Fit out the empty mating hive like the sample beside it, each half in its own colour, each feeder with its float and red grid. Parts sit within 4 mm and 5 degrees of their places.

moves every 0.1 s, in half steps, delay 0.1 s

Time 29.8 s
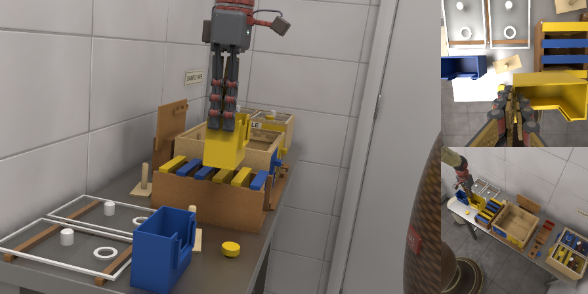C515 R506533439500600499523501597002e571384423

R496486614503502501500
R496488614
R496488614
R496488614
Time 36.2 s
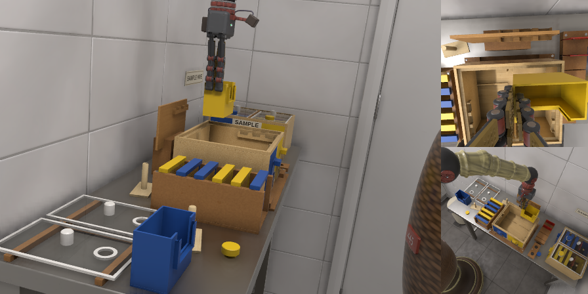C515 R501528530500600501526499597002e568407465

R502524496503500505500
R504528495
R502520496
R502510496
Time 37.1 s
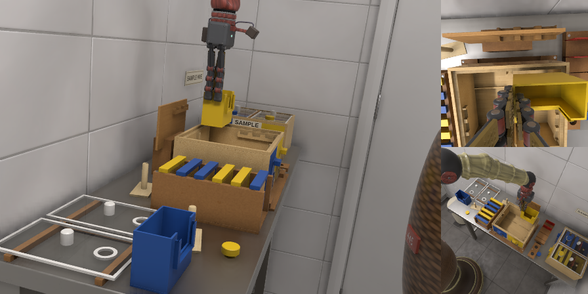C515 R501534529498600502526498597002e567408466

R502524499
R503532501
R501536502
R500554500
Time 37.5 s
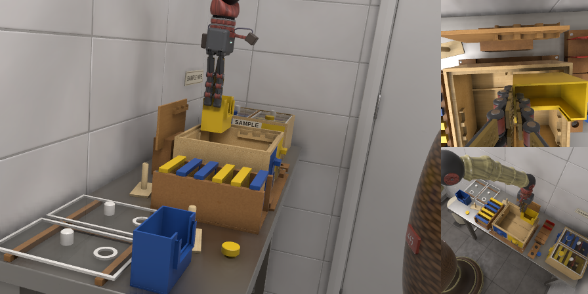C515 R501540530498600502526499597002e565412468

R501574497
R501586497
R501580497
R502562496
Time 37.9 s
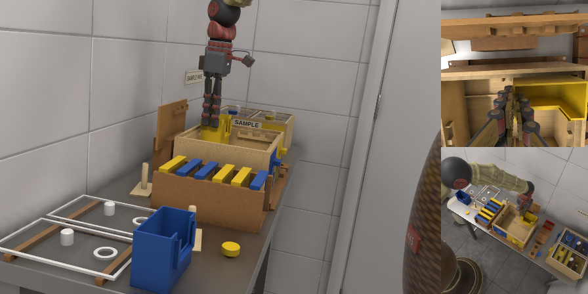C515 R501556530498600502526499597002e561422472

R504542495
R503516498
R503500498
hold
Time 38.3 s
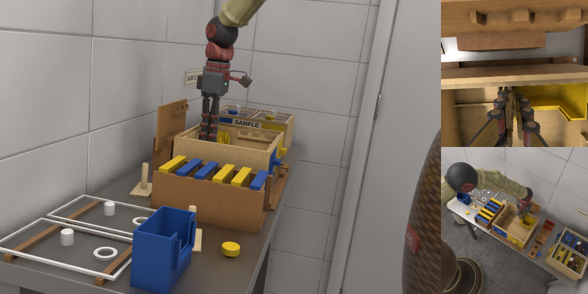C515 R501564530498600502526498597002e560426473

hold
R501496497500500500510
R501496497500500500506
hold
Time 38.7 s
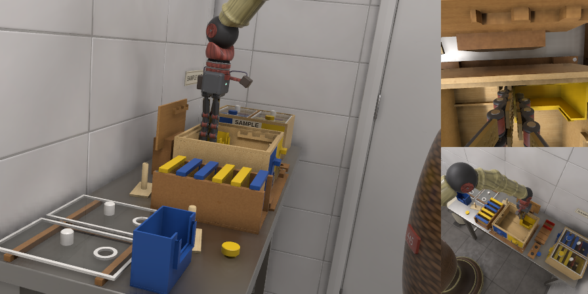C515 R501564530498600502526499597002e560426473

hold
hold
hold
R503492498
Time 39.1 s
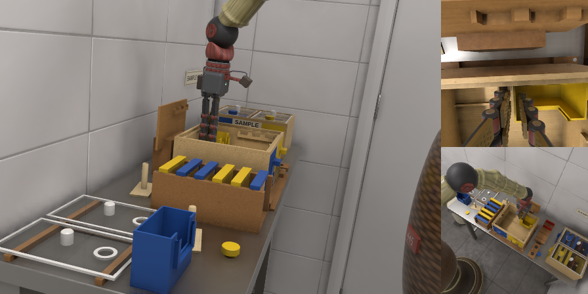C515 R501564530498600502526499597012e560426473

R503472498
R503446498
R502428499
R501424497
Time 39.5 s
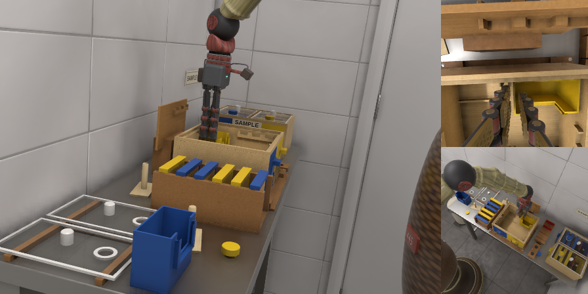C515 R501556530498600502526498597012e562420471

R501424494
R501428487
R498448455
R496476420
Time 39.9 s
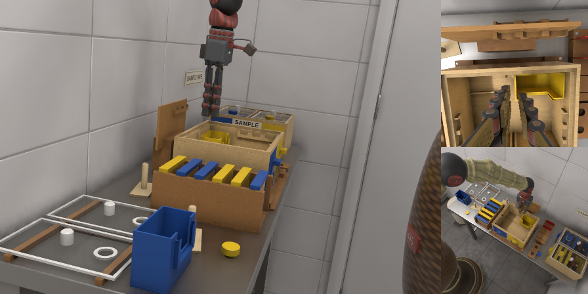C515 R500542527497600502526498597012e565411466

R495498397
R493504391
R495508390497500499500
R496512391
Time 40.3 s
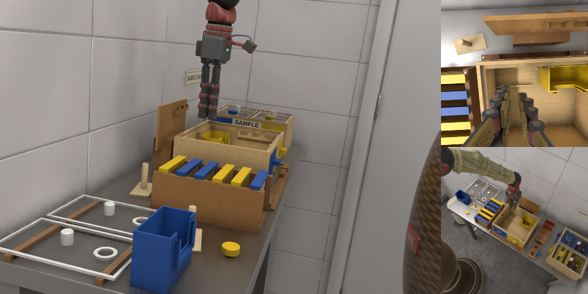C515 R499543505498600502526498597012e564405455

R495514394
R495516394
R496514391499500498500
R496514391
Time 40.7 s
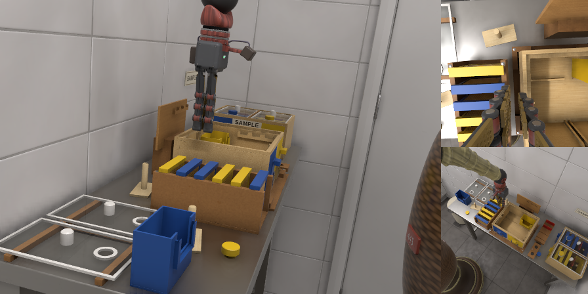C515 R497547486498600502526499597012e562402448

R494514392
R494516392
R496516391
R494514392
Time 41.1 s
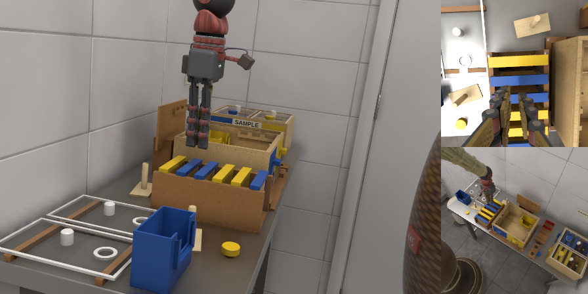C515 R495551463499600502526498597012e559400437

R497514393497500499500
R495514394
R495516394
R495516394
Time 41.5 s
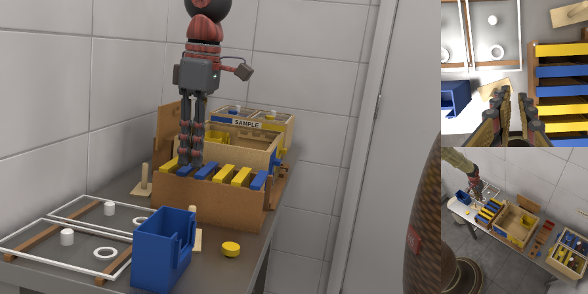C515 R494554440499600501526499597012e555400425

R494516395497500499500
R493516398
R496516413
R499514435
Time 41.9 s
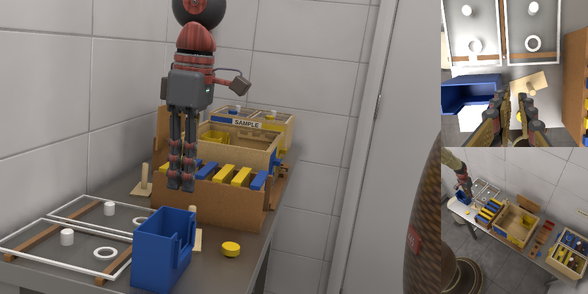C515 R492558418500600501526499597012e552402413

R501506466
hold
hold
hold
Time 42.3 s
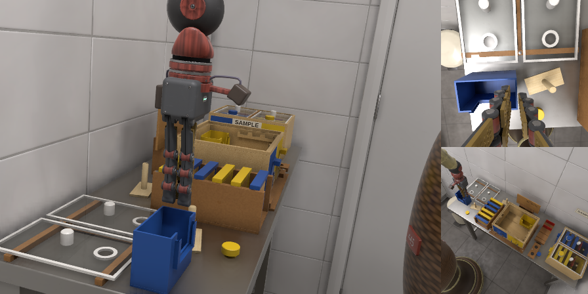C515 R492560412500600500526500597012e550403409

hold
hold
R501498502
R501498504
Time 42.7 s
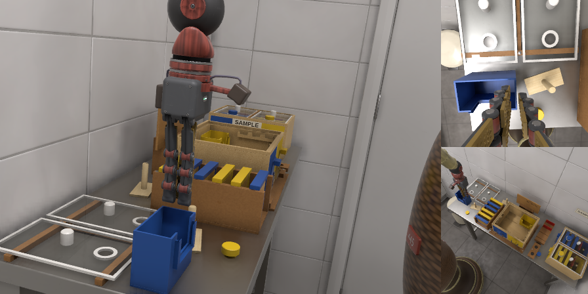C515 R492560412500600500526500597012e550403409

hold
hold
hold
R504512502
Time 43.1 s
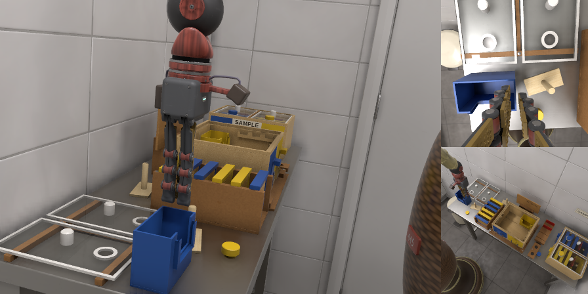C515 R491560412500600500526500597012e550403409

R504524502
R504532502
R501526502
R503522501
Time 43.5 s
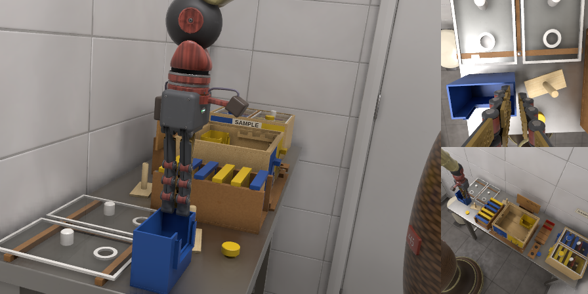C515 R492566412500600500526500597012e547408409

R503514501
R504508502
hold
hold
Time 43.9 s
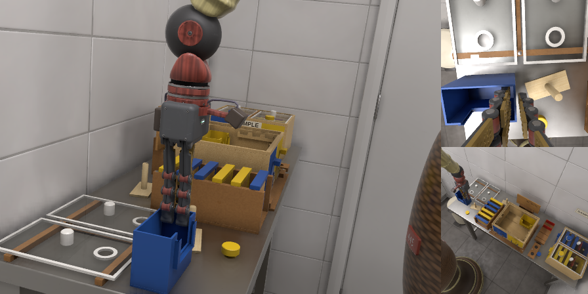C515 R492569412500600500526500597012e545409409

hold
R501496502500500500488
hold
hold
R503498501
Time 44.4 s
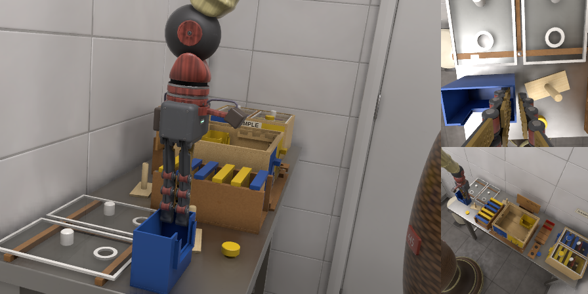C515 R491569412500600500526500597008e545409409

hold
hold
hold
hold
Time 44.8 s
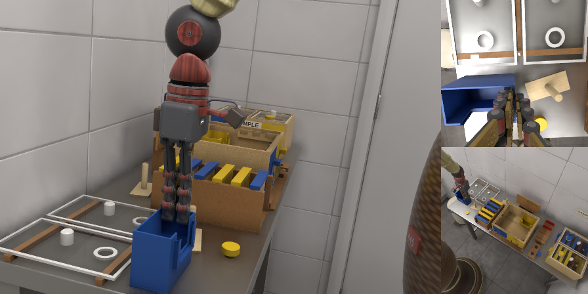C515 R491569412500600500526500597002e545409409

R504480502
R503452505
R501424519
R506408540
R507410563
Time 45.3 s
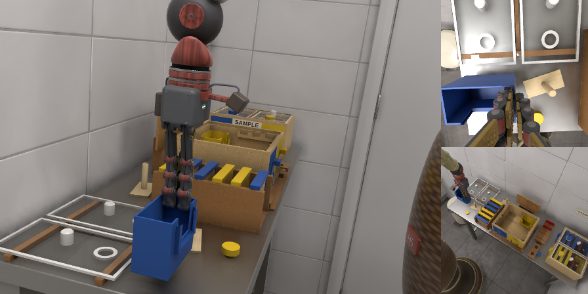C515 R492559415500600500526500597002e553401411

R506422583
R507442595
R507454602
R506464605
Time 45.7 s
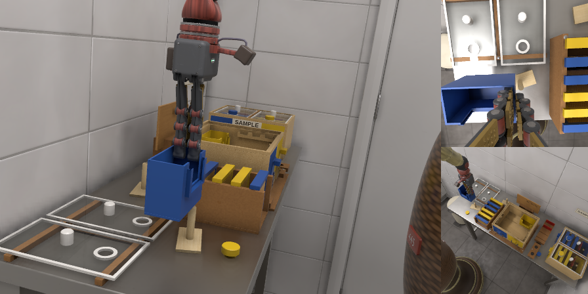C515 R493545429500600500526500597002e559395417

R509470608
R510474610
R510476610
R509476608
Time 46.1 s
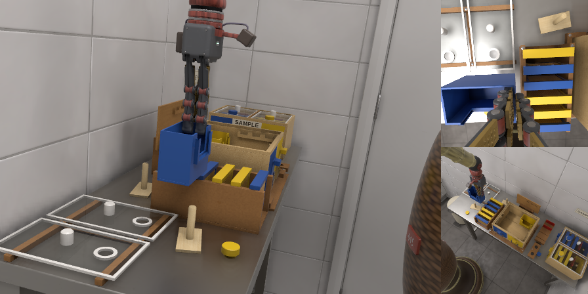C515 R495538454500600500526500597002e564394430

R509476608
R509476608
R509478608
R508478606
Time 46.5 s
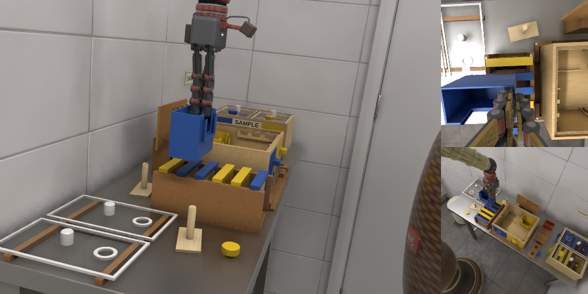C515 R496535474500600500526500597002e566395438

R508476606
R509478605
R509482605
R509486605
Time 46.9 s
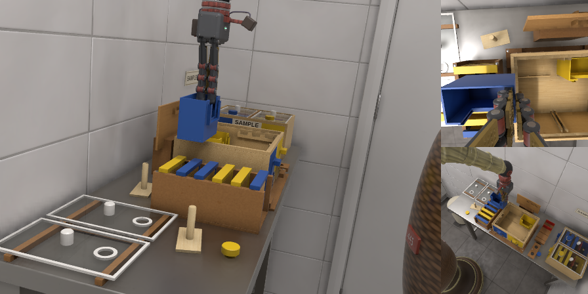C515 R498530500500600500526500597002e567400452

R509494605
R507508592
R506524566
R505524535
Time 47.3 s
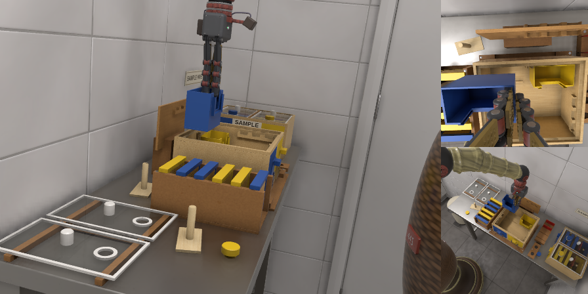C515 R499531521500600499526500597002e566408462

R502512511
hold
hold
Re488508511
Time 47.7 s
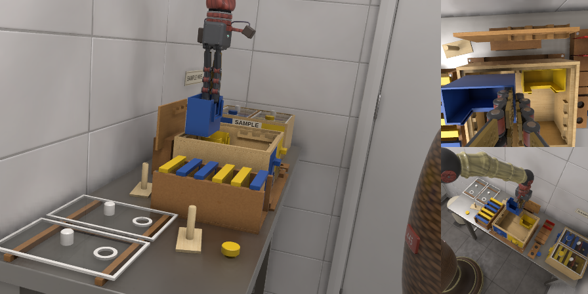C515 R500534524500600501526499597002e566409463

hold
hold
hold
hold
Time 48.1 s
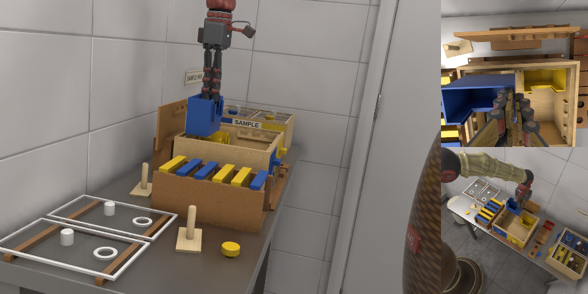C515 R499535525500600500526500597002e566409464

hold
R503494493
R503494493
hold
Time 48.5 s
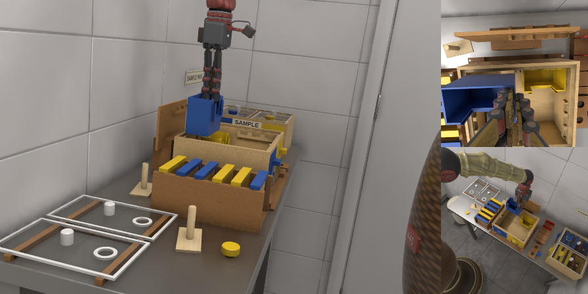C515 R500534524500600500526500597002e566408463

hold
R503498498
R503510498497498499500
R503522498496498501500
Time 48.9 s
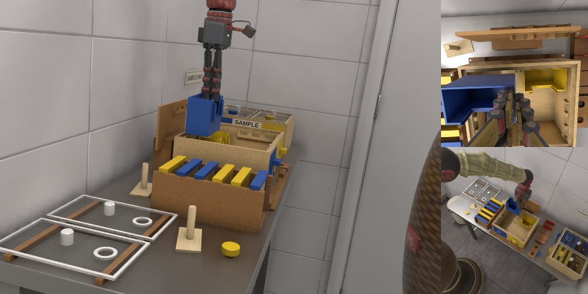C515 R500535524500600500526500597002e566409464

R499532496
R498536494
R500556493
R499574496
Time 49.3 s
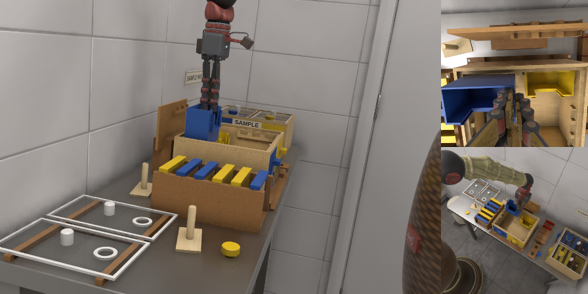C515 R499544524500600498525502597002e563414466

R502584499
R500580500
R503562498
R505540497
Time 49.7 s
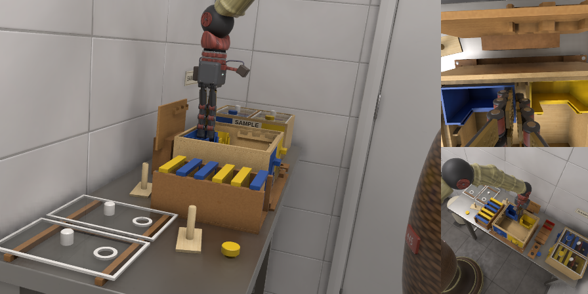C515 R499560524500600498525502597002e560423470

R503514498
R503502498
hold
hold
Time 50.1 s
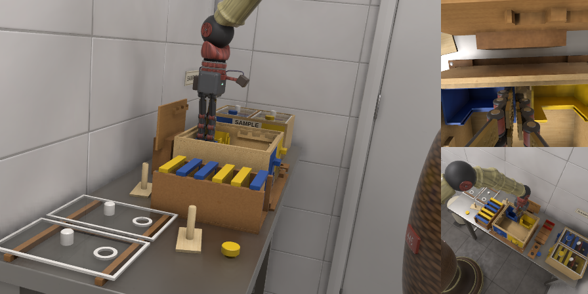C515 R499564524500600499525501597002e558426471

R501496497500500500510
hold
hold
hold
hold
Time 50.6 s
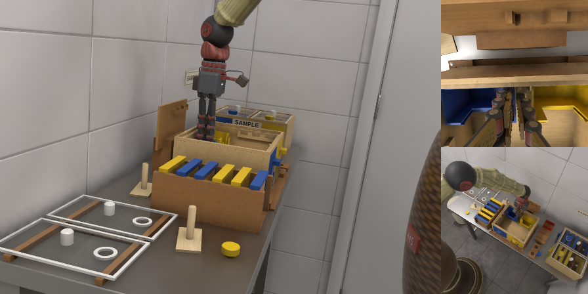C515 R499564524500600499525501597013e558426471

R503496498
R503492498
R503470498
R502444499
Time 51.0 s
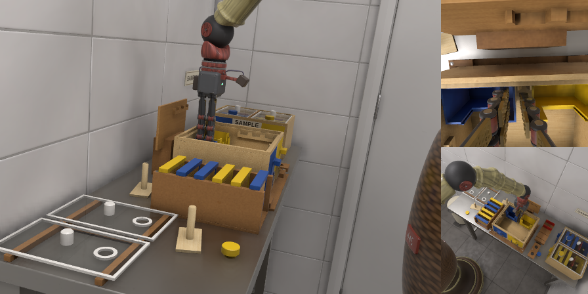C515 R499563524500600498525502597016e559425470

R502426499
R501422497500498500500
R493416500500484500500
R483414504500468500500
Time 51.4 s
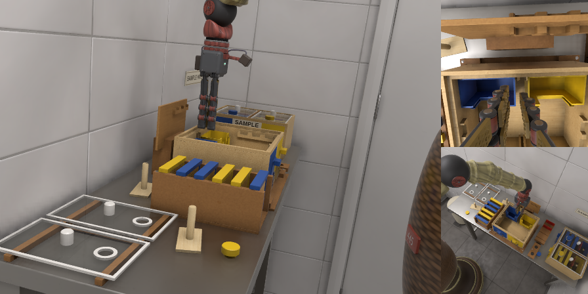C515 R499549524499600499524501597016e562418468

R472428509500450500500
R466450511500438500500
R465470512500432500500
R465482512500430500500
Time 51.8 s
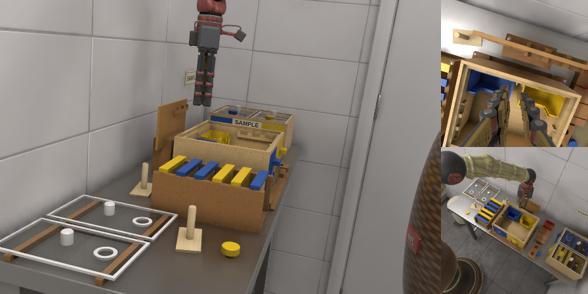C515 R492536527500600499480501598016e561416466

R465486512501430502500
R465488509501430502500
R465492509501430502500
R465492512501430502500
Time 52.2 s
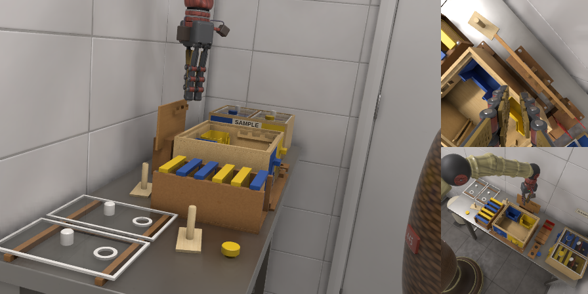C515 R484534530500600499434501575016e557422467

R465494512501430502500
R466494511501432502500
R471498508501442502500
R477498506501454502500
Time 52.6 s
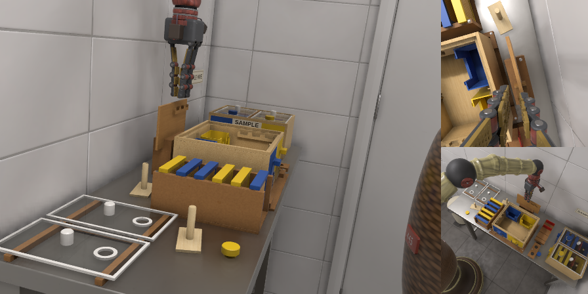C515 R476534533500600499407500537016e553429469

R489498502501474502500
hold
hold
R504496495
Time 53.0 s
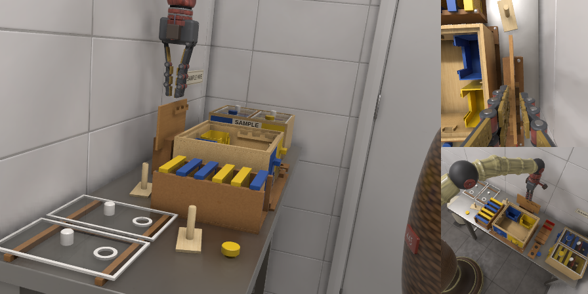C515 R475534533500600500403500526016e552431469

R502500496
R504514495
R505528494
R505530494
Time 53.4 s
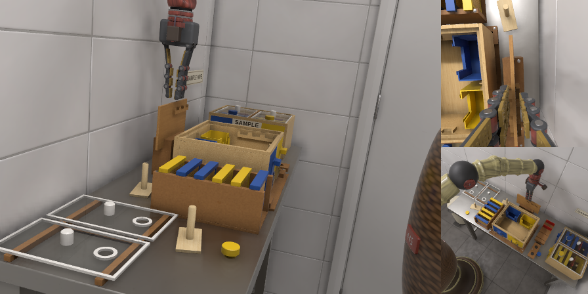C515 R475536533500600500403500526016e552431469

R502522496
R502510496
hold
hold
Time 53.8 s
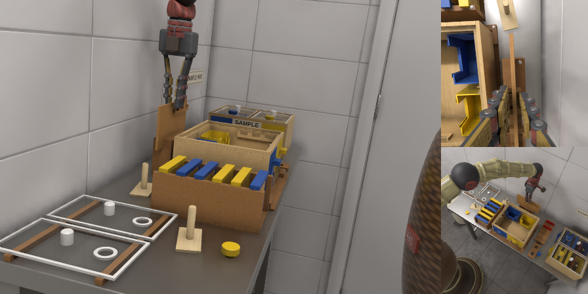C515 R475541533500600500403500526016e552433470

R503494498500500500484
hold
hold
R502496496
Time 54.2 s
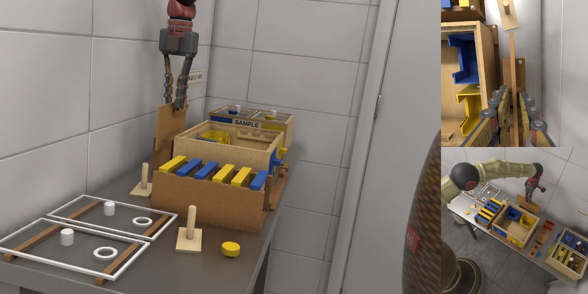C515 R475541533500600500403500526013e552434470

hold
hold
hold
hold
